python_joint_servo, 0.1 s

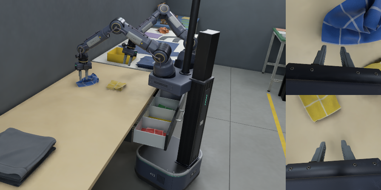R joints -19 58 27 94 -48 43 -18, 427 120 942, 7 21 -97, 100 1 7, 39. L joints 18 56 -15 63 -7 53 -40, 557 447 866, -1 0 -100, -29 -96 0, 35. Torso joints 580. Base. Camera -880 1709 1633, 52 -74 -42, -79 -61 8
right.servo_j([-0.328, 1.004, 0.464, 1.643, -0.843, 0.759, -0.323])
right.gripper.move(0.039)
left.servo_j([0.322, 0.974, -0.269, 1.105, -0.117, 0.926, -0.693])
left.gripper.move(0.035)
torso.move(0.580)
base.move(0.000, 0.000, 0.000)

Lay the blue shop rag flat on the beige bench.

left.servo_j([0.330, 1.001, -0.264, 1.081, -0.117, 0.924, -0.701])
